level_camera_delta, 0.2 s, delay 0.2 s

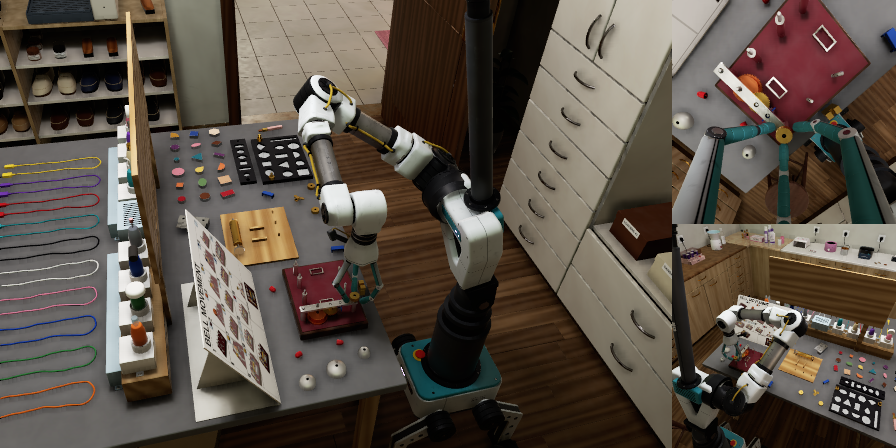R 112 1141 995, -3 100 -2, 86 3 51, 31, tips 0 -22 199, 19 11 199, -19 11 199. Base. Camera 1228, 4 67 74, 100 -6 0

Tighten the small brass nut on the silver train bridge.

R499500499501389502501t500500500i500500500m500500500 B500500500
